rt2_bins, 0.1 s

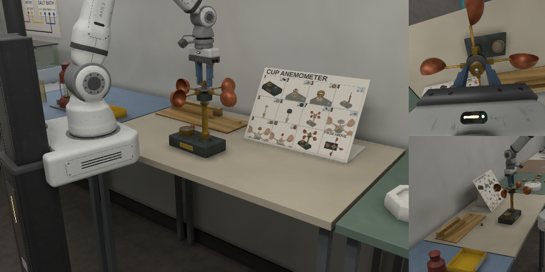R 470 -44 262, 0 0 -100, -5 100 0, 41. Base. Camera -444 -1187 594, 58 74 -34, 78 -63 -2

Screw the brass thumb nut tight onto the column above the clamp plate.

0 128 128 128 128 128 173 160 128 128 128
